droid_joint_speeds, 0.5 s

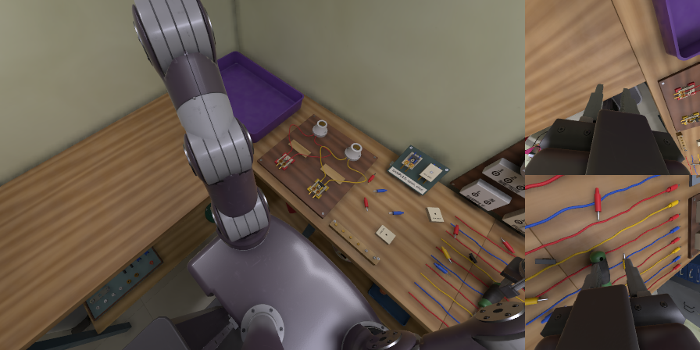R joints 21 51 7 89 -52 32 35, 493 -451 57, 3 -46 -89, -19 -87 45, 44. L joints 70 20 9 111 0 40 -21, 186 531 167, 0 0 -100, 76 -65 0, 34. Torso joints 697. Base. Camera -12 47 740, 34 34 -88, 71 -70 0

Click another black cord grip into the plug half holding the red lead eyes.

[0.01, 0.04, -0.07, -0.23, 1.21, 0.28, -0.54, 0.54, 0.00, 0.03, -0.06, 0.03, 0.00, 0.00, 0.00, 0.64, -0.001, 0.000, 0.000, 0.000]
